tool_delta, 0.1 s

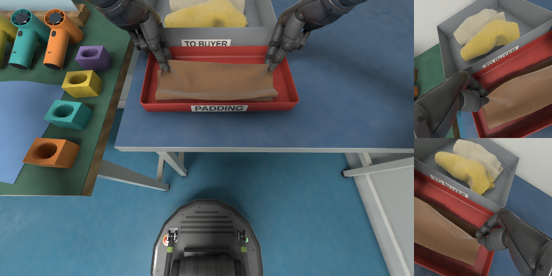R 153 251 298, -20 94 -27, -1 28 96, 0, tips 14 39 125, 24 47 125, 7 48 125, -10 43 56, -22 42 51. L -99 251 296, 20 94 -27, 0 -28 -96, 0, tips 16 -42 124, 24 -49 126, 6 -45 124, -10 -43 56, -22 -42 51. Base. Head 0 45. Camera 1084, 0 92 39, 100 0 0

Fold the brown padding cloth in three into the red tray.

R502508506503500501500t506536481i494484492m497483490r500500500l500500500 L497492505497500499501t504462477i493520490m498516489r500500500l501501501 B500500500
